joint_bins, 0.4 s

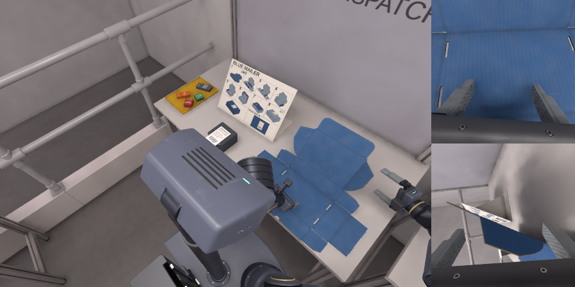R joints 41 58 45 64 20 61 -11, 641 -200 973, 30 91 -28, -8 -27 -96, 110. L joints -66 54 -33 134 32 -28 3, 407 24 836, 68 -7 -73, -13 -99 -3, 82. Torso joints 475. Base. Camera -48 -148 1831, 33 50 -80, 76 -65 -9

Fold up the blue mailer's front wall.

114 94 102 153 87 149 135 254 129 92 114 125 82 201 80 30 128 128 128 128
